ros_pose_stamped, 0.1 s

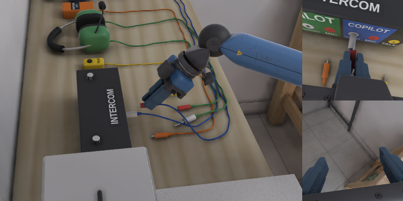R 468 -7 127, 61 43 -67, 76 -54 35, 94. L 312 736 77, 4 64 -77, 100 -7 0, 11. Base. Camera -428 942 772, 71 -20 -67, -23 -97 4
right_pose: {position: {x: 0.4683, y: -0.0069, z: 0.1273}, orientation: {x: -0.777, y: -0.479, z: -0.408, w: 0.023}}
right_gripper: {position: 0.0940}
left_pose: {position: {x: 0.3121, y: 0.7362, z: 0.0768}, orientation: {x: -0.688, y: -0.641, z: -0.248, w: 0.234}}
left_gripper: {position: 0.0110}
base: {forward: 0.0000, left: 0.0000, turn_left: 0.000}

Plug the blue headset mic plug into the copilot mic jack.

right_pose: {position: {x: 0.4683, y: -0.0071, z: 0.1273}, orientation: {x: -0.777, y: -0.479, z: -0.408, w: 0.023}}
left_pose: {position: {x: 0.3470, y: 0.7402, z: 0.0754}, orientation: {x: -0.688, y: -0.641, z: -0.248, w: 0.234}}
left_gripper: {position: 0.0001}
base: {forward: -0.0001, left: 0.0000, turn_left: 0.000}
